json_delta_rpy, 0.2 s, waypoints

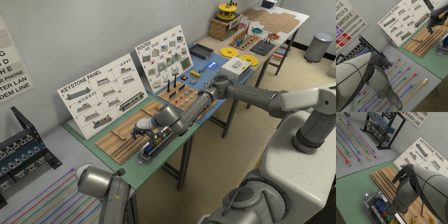R 616 91 120, 2 2 -100, 93 37 2, 40, tips 13 13 129, 17 92 133, 6 47 80, -11 43 72. L 562 397 191, -1 0 -100, -98 21 0, 104, tips 9 10 133, 25 -112 135, 6 -113 135, -11 -113 131. Base. Camera 122 562 995, 43 -57 -71, -77 -64 5

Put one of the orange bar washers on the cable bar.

{"right": {"position": {"x": 3.9, "y": -5.4, "z": -1.8}, "rotation": {"roll": 0.0, "pitch": 0.1, "yaw": 9.2}, "grip": 0.26, "thumb": {"thumb_x": 2.5, "thumb_y": 10.0, "thumb_z": -6.6}, "index": {"index_x": 0.0, "index_y": -9.5, "index_z": -9.1}, "middle": {"middle_x": 0.0, "middle_y": 0.0, "middle_z": -0.1}, "ring": {"ring_x": 0.0, "ring_y": -0.1, "ring_z": -0.8}}, "left": {"rotation": {"roll": 0.1, "pitch": 0.0, "yaw": 0.0}, "thumb": {"thumb_x": 0.0, "thumb_y": -0.1, "thumb_z": 0.0}, "index": {"index_x": 0.0, "index_y": -0.1, "index_z": 0.0}, "middle": {"middle_x": 0.0, "middle_y": 0.1, "middle_z": 0.0}}, "base": {"forward": 0.1, "left": 0.1, "turn_left": 0.0}}
